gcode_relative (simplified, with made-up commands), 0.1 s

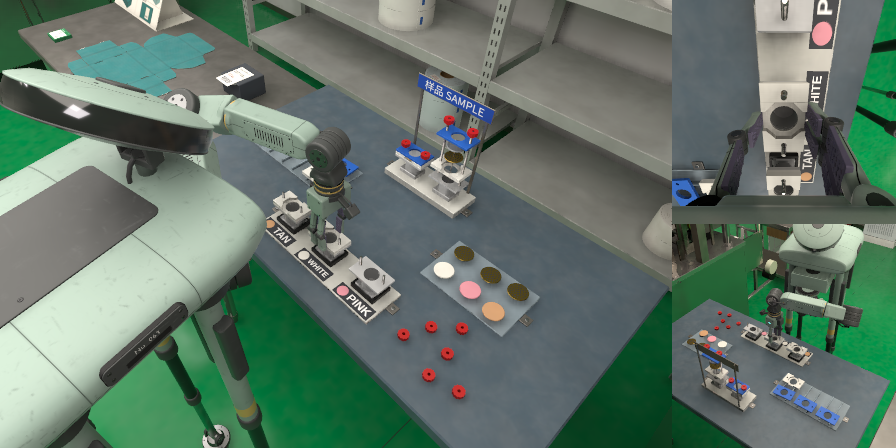R 476 -90 78, 0 0 -100, -98 21 0, 53. Base. Camera -110 -538 899, 55 40 -73, 59 -81 0

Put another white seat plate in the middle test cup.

G91 G1 X0.1 Y0.0 Z0.5 A0.0 B0.0 C0.0 S63.4
